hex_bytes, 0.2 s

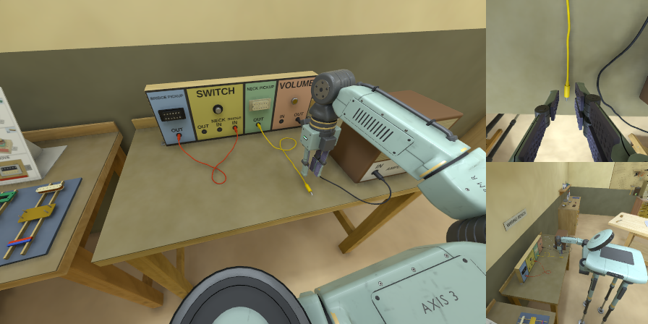R 212 403 375, 3 99 -12, 97 0 26, 25. Base. Head -2 45. Camera 479, 0 70 71, 100 0 0

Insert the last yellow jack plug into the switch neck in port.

7F580B8AD8067FF828CAB800800800800800
